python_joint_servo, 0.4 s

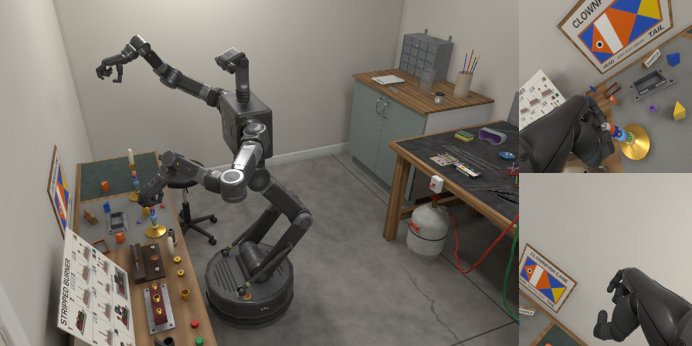R joints 111 43 -59 86 -109 80 -147, 561 -205 1382, 40 16 -90, 89 16 42, 22, tips 16 21 106, 17 72 108, 6 43 74, -10 40 66, -22 39 60. L joints 78 58 -81 119 45 -79 73, 485 245 984, 5 1 -100, -98 -18 -5, 4, tips 18 -33 106, 18 -60 108, 6 -45 65, -10 -42 58, -22 -41 52. Torso joints 325. Base. Camera 522 1670 1943, -29 -81 -51, -94 34 -1
right.servo_j([1.935, 0.743, -1.037, 1.508, -1.901, 1.399, -2.559])
right.gripper.move(0.022)
right.move_thumb(0.016, 0.021, 0.106)
right.move_index(0.017, 0.072, 0.108)
right.move_middle(0.006, 0.043, 0.074)
right.move_ring(-0.010, 0.040, 0.066)
right.move_little(-0.022, 0.039, 0.060)
left.servo_j([1.368, 1.016, -1.408, 2.075, 0.793, -1.381, 1.282])
left.gripper.move(0.004)
left.move_thumb(0.018, -0.033, 0.106)
left.move_index(0.018, -0.060, 0.108)
left.move_middle(0.006, -0.045, 0.065)
left.move_ring(-0.010, -0.042, 0.058)
left.move_little(-0.022, -0.041, 0.052)
torso.move(0.325)
base.move(0.000, 0.000, 0.000)

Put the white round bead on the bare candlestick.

right.move_index(0.016, 0.072, 0.108)
right.move_little(-0.021, 0.039, 0.060)
left.servo_j([1.372, 1.040, -1.402, 2.081, 0.806, -1.372, 1.265])
left.gripper.move(0.009)
left.move_thumb(0.018, -0.029, 0.106)
left.move_index(0.018, -0.063, 0.108)
left.move_middle(0.006, -0.044, 0.065)
left.move_ring(-0.010, -0.041, 0.058)
left.move_little(-0.021, -0.041, 0.052)
